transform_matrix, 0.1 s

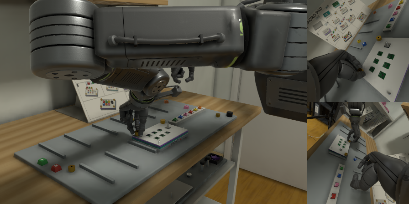R 442 -127 139, 0 0 -100, 34 94 0, 11, tips 15 23 90, 14 56 91, 6 36 62, -8 34 55, -18 33 50. L 431 117 49, 0 0 -100, -90 44 0, 8, tips 17 -28 105, 18 -51 106, 1 -47 105, -8 -35 52, -19 -34 48. Base. Camera -41 673 361, 58 -76 -30, -79 -61 3
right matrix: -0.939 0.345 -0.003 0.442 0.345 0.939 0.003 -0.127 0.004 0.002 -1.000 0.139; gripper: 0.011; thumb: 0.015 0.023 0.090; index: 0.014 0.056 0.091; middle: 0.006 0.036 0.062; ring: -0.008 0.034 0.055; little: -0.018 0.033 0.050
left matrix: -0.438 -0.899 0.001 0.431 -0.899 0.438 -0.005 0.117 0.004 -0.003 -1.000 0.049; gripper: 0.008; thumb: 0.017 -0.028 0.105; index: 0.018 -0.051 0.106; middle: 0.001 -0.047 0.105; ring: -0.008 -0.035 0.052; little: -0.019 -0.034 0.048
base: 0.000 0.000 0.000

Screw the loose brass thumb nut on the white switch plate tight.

right matrix: -0.939 0.345 -0.003 0.442 0.344 0.939 0.004 -0.127 0.005 0.002 -1.000 0.139; index: 0.014 0.057 0.091
left gripper: 0.000; thumb: 0.012 -0.037 0.103; index: 0.017 -0.043 0.104; middle: 0.004 -0.043 0.104; ring: -0.009 -0.035 0.052; little: -0.018 -0.034 0.048
